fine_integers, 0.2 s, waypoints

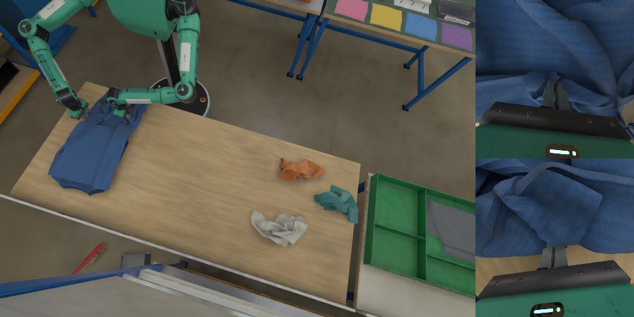R 620 -222 816, 1 0 -100, 100 2 1, 4. L 538 4 820, 1 0 -100, -100 -2 -1, 4. Base. Camera 1107 761 2123, -38 -4 -93, -30 95 8
62021,-22167,81567,22014,22377,73,375,53758,382,82049,-22437,21886,-46,449,0,0,0

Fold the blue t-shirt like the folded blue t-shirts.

61579,-22230,82648,21319,23062,67,504,53599,575,83153,-21710,22608,-27,0,-94,-13,0
